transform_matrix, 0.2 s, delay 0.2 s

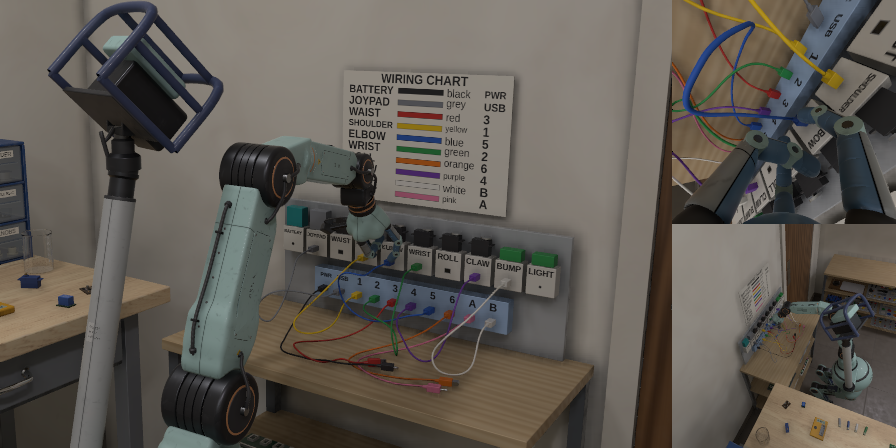R 591 31 184, 52 1 -85, 85 -3 52, 38, tips 0 28 102, 23 13 147, -23 13 147. Base. Camera -942 -800 652, 83 51 -22, 53 -85 1
matrix: 0.018 0.854 0.519 0.591 1.000 -0.027 0.009 0.031 0.022 0.519 -0.855 0.184; gripper: 0.038; thumb: 0.000 0.028 0.102; index: 0.023 0.013 0.147; middle: -0.023 0.013 0.147
base: 0.000 0.000 0.000

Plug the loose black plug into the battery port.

matrix: 0.242 0.847 0.474 0.522 0.970 -0.219 -0.105 0.021 0.015 0.485 -0.874 0.198
